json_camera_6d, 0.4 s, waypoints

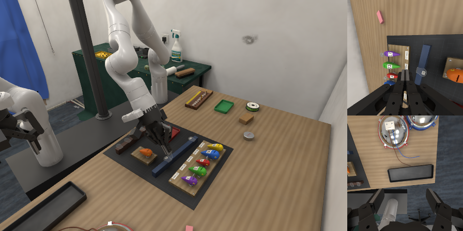R -331 91 410, 1 83 56, -66 43 -61, 85. L -26 107 684, 44 88 18, -69 20 69, 0. Camera 576, -1 -83 -56
{"right": {"position": [-0.331, 0.091, 0.410], "rotation": [0.748, 0.368, -0.552, -0.664, 0.427, -0.614], "gripper": 0.085}, "left": {"position": [-0.026, 0.107, 0.684], "rotation": [-0.572, 0.433, -0.697, -0.692, 0.202, 0.693], "gripper": 0.000}}

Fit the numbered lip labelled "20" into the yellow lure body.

{"right": {"position": [-0.331, 0.091, 0.410], "rotation": [0.748, 0.369, -0.551, -0.663, 0.427, -0.615], "gripper": 0.085}, "left": {"position": [0.110, 0.058, 0.710], "rotation": [-0.576, 0.302, -0.760, -0.817, -0.162, 0.554], "gripper": 0.000}}
